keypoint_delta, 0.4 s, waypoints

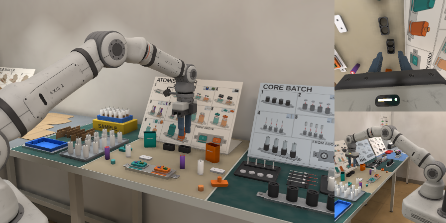R 69 324 1116, 0 100 0, 55 0 84, 39. Base. Camera 1208, 0 21 98, 100 0 0

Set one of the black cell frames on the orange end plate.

R501562501
